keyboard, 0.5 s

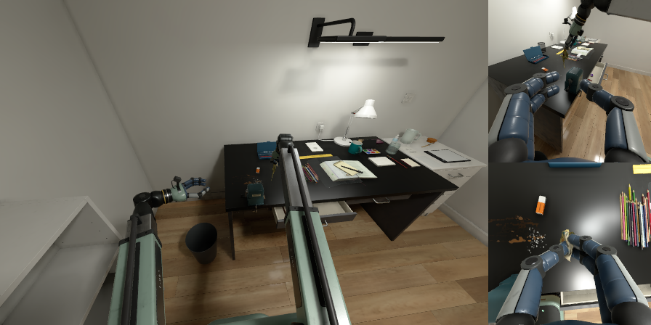R 203 602 812, 3 89 46, 99 -8 10, 0, tips 0 -7 146, 12 6 148, -12 5 147. L -183 538 544, 82 17 54, 55 0 -84, 30, tips 0 24 146, 12 -23 146, -12 -23 146. Camera 1535, 0 60 80, 100 0 0

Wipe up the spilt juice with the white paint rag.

-
